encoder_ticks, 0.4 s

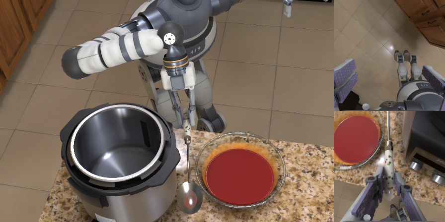R joints -24 128 -100 109 100 99 -91, 425 -258 132, 42 -14 -90, -55 -83 -13, 20. L joints 170 38 71 83 -46 -115 47, 344 221 214, 0 0 -100, 0 -100 0, 120. Torso joints 392. Camera 1164 -701 1200, -57 30 -77, 54 84 -8
1774,3503,916,3287,3184,3178,1012,20,3977,2484,2857,2998,1526,744,2586,120,392

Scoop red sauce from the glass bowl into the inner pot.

1794,3443,969,3384,3252,3161,900,0,3978,2485,2857,2999,1526,744,2586,120,392
